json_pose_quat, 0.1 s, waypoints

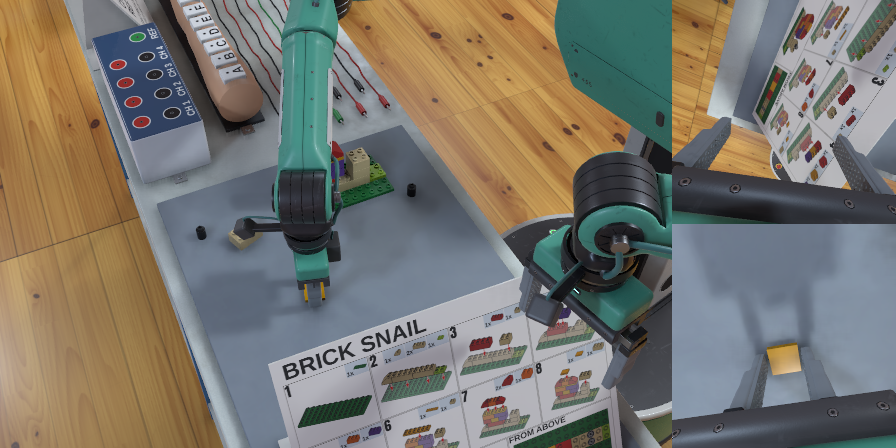R 683 -95 27, -1 0 -100, -47 -88 0, 37. L 602 298 297, 1 0 -100, 0 -100 0, 110. Base. Camera 1057 545 1020, -36 -55 -75, -81 58 -3
{"right": {"position": [0.683, -0.095, 0.027], "rotation": [0.000, 0.970, -0.244, -0.004], "gripper": 0.037}, "left": {"position": [0.602, 0.298, 0.297], "rotation": [0.001, 1.000, 0.000, 0.003], "gripper": 0.110}, "base": [0.000, 0.000, 0.000]}

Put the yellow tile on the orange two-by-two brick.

{"right": {"position": [0.683, -0.095, 0.028], "rotation": [-0.001, 0.970, -0.244, -0.002], "gripper": 0.000}, "left": {"rotation": [-0.001, 1.000, 0.001, -0.001]}}
